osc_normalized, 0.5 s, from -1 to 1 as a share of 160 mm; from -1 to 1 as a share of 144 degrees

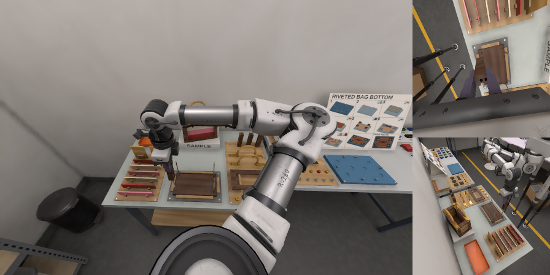R 554 152 219, -2 3 -100, 100 0 -2, 22. Base. Camera 252 3 664, 72 3 -70, 4 -100 0

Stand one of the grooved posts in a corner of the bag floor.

[-0.003, -0.001, -0.044, 0.000, 0.000, 0.000, 1.00, 0.000, 0.000, 0.000]
